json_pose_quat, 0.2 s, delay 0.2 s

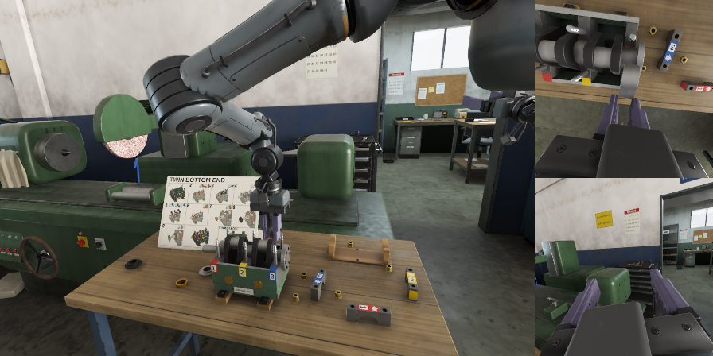R 535 -207 1333, 97 16 19, 14 -98 10, 80. L 332 440 1014, 0 0 -100, -33 -94 0, 20. Base. Camera -355 419 1370, 96 3 -28, 2 -100 -5
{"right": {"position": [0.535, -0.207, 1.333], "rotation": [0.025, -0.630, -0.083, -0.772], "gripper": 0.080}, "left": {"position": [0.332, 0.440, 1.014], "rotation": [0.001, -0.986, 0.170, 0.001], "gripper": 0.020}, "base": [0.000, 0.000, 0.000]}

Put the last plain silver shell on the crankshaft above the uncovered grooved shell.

{"right": {"rotation": [0.025, -0.630, -0.084, -0.772]}, "left": {"position": [0.342, 0.433, 0.998], "rotation": [0.001, -0.991, 0.137, 0.002], "gripper": 0.000}}
